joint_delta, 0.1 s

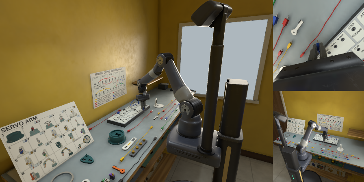R joints 24 44 79 2 64 10, 495 -180 84, -9 8 -99, 57 82 1, 11. Torso joints 525. Base. Camera -107 957 606, 49 -83 -27, -87 -50 -3

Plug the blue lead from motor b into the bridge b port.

R526464553478351425489 B500500500
